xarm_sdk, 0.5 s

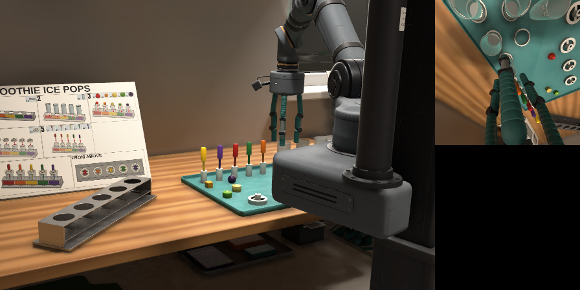R 546 -308 104, -1 1 -100, -100 -6 1, 62. Base. Camera -497 865 445, 73 -64 -23, -65 -76 2
arm.set_servo_cartesian([545.8, -307.5, 104.4, 179.5, 0.5, -86.3])
arm.set_gripper_position(409)
base.move(0.0, 0.0, 0.0)

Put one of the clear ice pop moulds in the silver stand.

arm.set_servo_cartesian([545.4, -307.9, 78.1, 179.9, 0.5, -86.3])
arm.set_gripper_position(223)
base.move(0.1, 0.3, 0.0)
